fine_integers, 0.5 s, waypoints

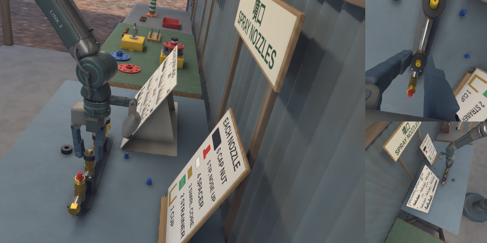R 609 -340 918, 2 -1 -100, 97 -25 2, 32. Base. Camera 580 -1077 1460, 29 83 -48, 96 -24 16
60867,-34017,91768,24759,19098,149,3200,0,0,0

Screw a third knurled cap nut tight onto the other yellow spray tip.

60715,-34279,91795,26702,16283,112,2005,5,-4,-1
